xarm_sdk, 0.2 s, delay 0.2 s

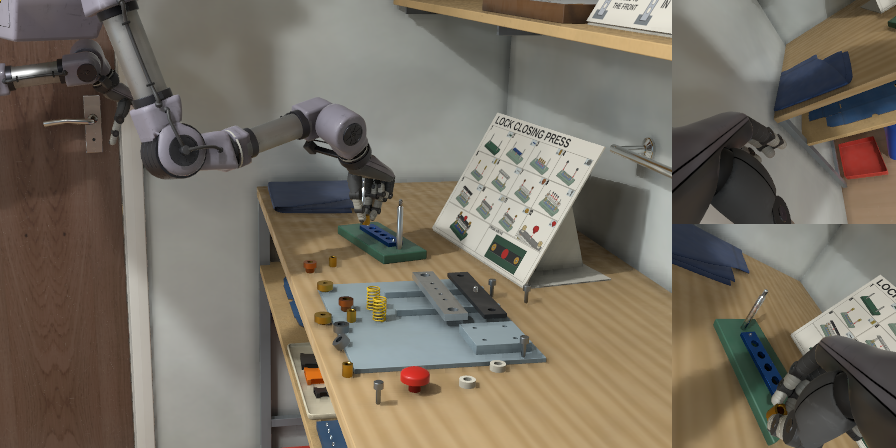R 530 -309 101, 3 1 -100, 94 35 3, 7, tips 15 35 124, 21 59 125, 5 56 125, -12 41 58, -27 38 53. L 320 340 175, 0 0 -100, -100 0 0, 96, tips 15 12 123, 26 -105 124, 5 -106 125, -16 -106 122, -40 -102 103. Base. Camera -569 -1768 589, 55 79 -27, 82 -57 1
right.set_servo_cartesian([529.7, -308.7, 100.8, 178.1, 0.3, 110.6])
right.set_gripper_position(64)
right.move_thumb(15.2, 35.4, 123.9)
right.move_index(21.5, 58.8, 125.1)
right.move_middle(5.0, 56.3, 125.1)
right.move_ring(-11.6, 40.9, 57.7)
right.move_little(-27.3, 38.4, 52.8)
left.set_servo_cartesian([319.9, 340.0, 174.6, -179.9, 0.1, -90.0])
left.set_gripper_position(850)
left.move_thumb(15.0, 12.0, 123.1)
left.move_index(25.9, -105.4, 124.4)
left.move_middle(5.0, -106.2, 125.3)
left.move_ring(-16.1, -106.4, 121.7)
left.move_little(-39.7, -102.0, 103.2)
base.move(0.0, 0.0, 0.0)

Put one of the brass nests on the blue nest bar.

right.set_servo_cartesian([605.6, -282.5, 89.8, 177.8, 0.0, 123.5])
right.set_gripper_position(0)
right.move_thumb(16.0, 46.0, 120.0)
right.move_index(21.4, 53.8, 123.5)
right.move_middle(5.0, 51.5, 122.9)
right.move_ring(-11.6, 43.6, 55.5)
right.move_little(-27.4, 39.7, 50.8)
left.set_servo_cartesian([320.1, 339.9, 174.7, -179.9, 0.1, -90.0])
base.move(0.0, -0.2, 0.0)
